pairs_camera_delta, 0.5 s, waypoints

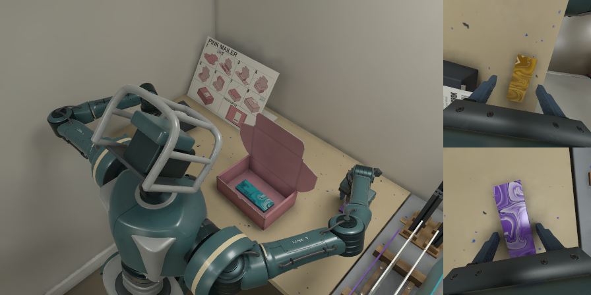R 477 202 1301, 17 55 82, 73 49 -48, 76. L -268 -50 1446, -1 70 72, -77 45 -45, 82. Base. Camera 1089, 1 -70 -71

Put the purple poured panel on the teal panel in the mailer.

R: position x=+1 y=+1 z=+1 grip=-29 | L: position x=-27 y=-3 z=+8 rotation rx=+0.1 ry=-0.3 rz=+0.3 | base forward=+0 left=+0 turn_left=+0.0
